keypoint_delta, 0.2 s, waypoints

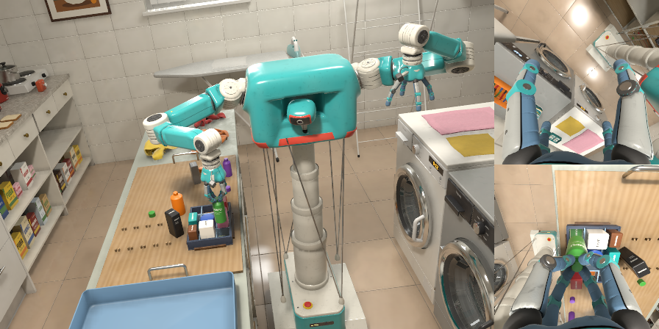R -200 801 1268, -1 100 -1, -75 0 66, 12, tips 0 -12 123, 13 0 123, 0 14 123, -13 0 123. L 476 574 1392, 0 100 0, -100 0 -5, 126, tips 0 73 123, 73 0 123, 0 -73 123, -73 0 123. Base. Camera 996, -6 47 88, 99 12 0

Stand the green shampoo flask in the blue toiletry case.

R499524501491500506510501490t500510495i487500493m500487493r513500493 L500500500 B500500500
